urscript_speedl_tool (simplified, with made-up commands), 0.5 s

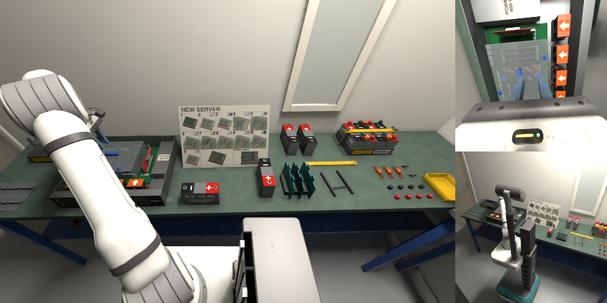R -516 538 568, 13 99 0, 3 0 -100, 28. Base. Head -90 46. Camera 737, 0 72 70, 100 0 0

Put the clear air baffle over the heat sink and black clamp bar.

speedl(in_tool([0.058, 0.080, -0.045, -0.01, -0.20, -0.01]), a=5)
rq_move(115)
set_base([0.000, 0.000, 0.000])
set_head([0.00, 0.00])
